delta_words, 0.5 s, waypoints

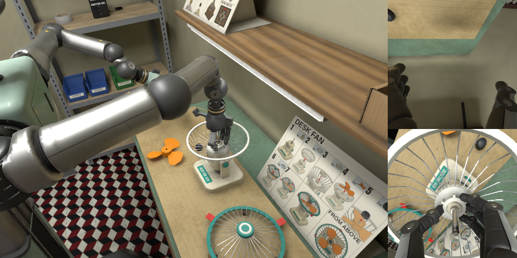R 27 661 760, -1 100 1, 45 -1 89, 39, tips 0 -25 144, 23 23 146, 0 32 147, -23 19 145. L -160 595 1092, 67 64 38, -40 -13 91, 126, tips 0 92 134, 23 -91 135, 0 -90 136, -23 -90 136. Base. Camera 850, -6 61 79, 100 10 0

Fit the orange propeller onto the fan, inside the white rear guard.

R left 1 up 1 away 1 cw 5 close 15t500520493i500492498m500477494r500499500 L right 0t500500500i500500500m500500500r500499499 B500500500
